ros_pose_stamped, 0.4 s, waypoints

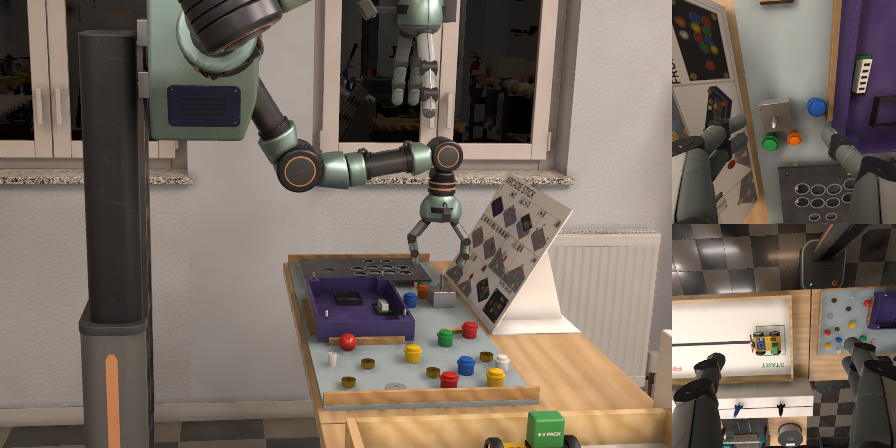R 331 -400 534, 0 0 -100, 0 100 0, 126, tips 0 -75 146, 12 74 147, -12 74 147. L 548 291 117, 0 0 -100, -99 12 0, 82, tips 0 50 146, 12 -48 147, -12 -49 146. Base. Camera 69 -1576 649, 13 96 -23, 99 -13 2
right_pose: {position: {x: 0.3306, y: -0.3996, z: 0.5342}, orientation: {x: 0.000, y: -1.000, z: 0.000, w: 0.001}}
right_gripper: {position: 0.1261}
right_thumb: {thumb_x: 0.0000, thumb_y: -0.0749, thumb_z: 0.1456}
right_index: {index_x: 0.0115, index_y: 0.0736, index_z: 0.1467}
right_middle: {middle_x: -0.0115, middle_y: 0.0736, middle_z: 0.1467}
left_pose: {position: {x: 0.5476, y: 0.2912, z: 0.1173}, orientation: {x: 0.664, y: -0.748, z: -0.001, w: 0.002}}
left_gripper: {position: 0.0818}
left_thumb: {thumb_x: 0.0000, thumb_y: 0.0503, thumb_z: 0.1458}
left_index: {index_x: 0.0115, index_y: -0.0485, index_z: 0.1467}
left_middle: {middle_x: -0.0115, middle_y: -0.0487, middle_z: 0.1464}
base: {forward: 0.0000, left: 0.0000, turn_left: 0.000}

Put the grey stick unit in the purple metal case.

right_pose: {position: {x: 0.3305, y: -0.3997, z: 0.5340}, orientation: {x: 0.000, y: -1.000, z: 0.000, w: 0.001}}
left_pose: {position: {x: 0.5610, y: 0.2962, z: 0.1177}, orientation: {x: 0.721, y: -0.693, z: 0.001, w: 0.000}}
left_gripper: {position: 0.0821}
left_thumb: {thumb_x: 0.0000, thumb_y: 0.0505, thumb_z: 0.1458}
left_index: {index_x: 0.0115, index_y: -0.0488, index_z: 0.1467}
left_middle: {middle_x: -0.0115, middle_y: -0.0490, middle_z: 0.1464}
